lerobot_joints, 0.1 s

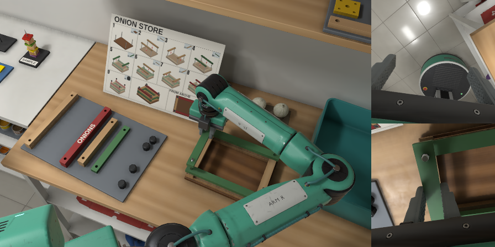R joints 91 90 -89 114 -89 91 72, 436 -521 113, 0 0 -100, -75 -66 0, 23. L joints 101 42 -90 88 98 -97 46, 645 251 211, 0 0 -100, 0 -100 0, 110. Torso joints 614. Base. Camera -114 -180 1060, 52 -25 -81, -40 -91 2
{"right_j1.pos": 90.9, "right_j2.pos": 90.5, "right_j3.pos": -89.5, "right_j4.pos": 114.1, "right_j5.pos": -89.4, "right_j6.pos": 91.3, "right_j7.pos": 72.2, "right_grip.pos": 21, "left_j1.pos": 100.7, "left_j2.pos": 42.1, "left_j3.pos": -90.1, "left_j4.pos": 88.0, "left_j5.pos": 97.7, "left_j6.pos": -97.3, "left_j7.pos": 46.4, "left_grip.pos": 100, "t1.pos": 614.5, "forward.pos": 0.0, "left.pos": 0.0, "turn_left.pos": 0.0}

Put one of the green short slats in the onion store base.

{"right_j1.pos": 90.2, "right_j2.pos": 90.5, "right_j3.pos": -89.9, "right_j4.pos": 114.1, "right_j5.pos": -89.8, "right_j6.pos": 90.3, "right_j7.pos": 72.2, "right_grip.pos": 0, "left_j1.pos": 100.7, "left_j2.pos": 42.1, "left_j3.pos": -90.1, "left_j4.pos": 88.0, "left_j5.pos": 97.7, "left_j6.pos": -97.3, "left_j7.pos": 46.4, "left_grip.pos": 100, "t1.pos": 614.4, "forward.pos": 0.0, "left.pos": -0.2, "turn_left.pos": 0.0}
